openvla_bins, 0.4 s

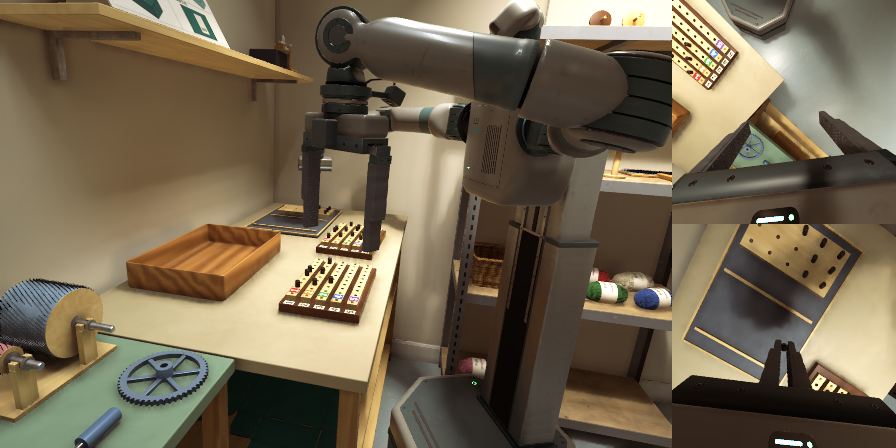R -93 -106 1625, -8 91 40, 98 1 17, 11. L 4 9 596, -5 96 26, 64 23 -74, 128. Base. Camera 1229, 5 -96 -26

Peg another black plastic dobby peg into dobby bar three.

141 148 56 129 141 131 14 128 128 128 128 128 128 255 128 128 128
